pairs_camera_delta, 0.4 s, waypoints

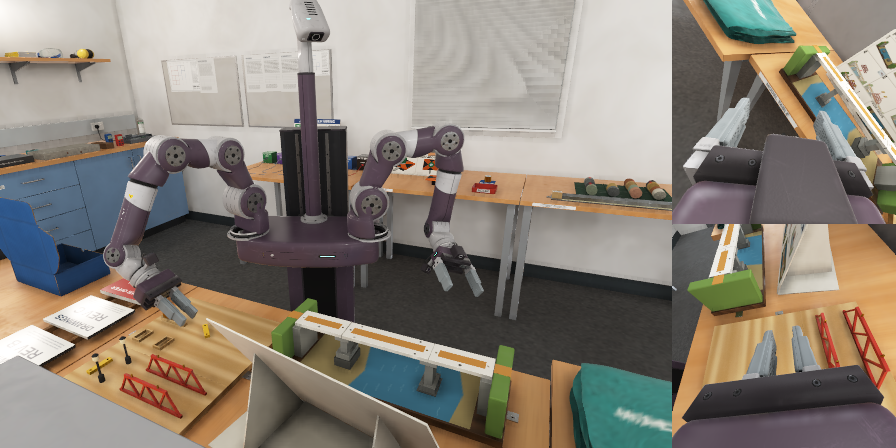R -356 217 959, 76 63 -15, -44 33 -83, 25. L 339 170 1078, 14 69 -71, -90 -21 -38, 94. Base. Camera 651, -3 -94 -35

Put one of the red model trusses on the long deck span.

R: position x=-33 y=+52 z=-57 rotation rx=+0.1 ry=+0.4 rz=+0.4 | L: position x=+0 y=+0 z=+0 rotation rx=+0.0 ry=+0.0 rz=-0.1 | base forward=+0 left=+0 turn_left=+0.0
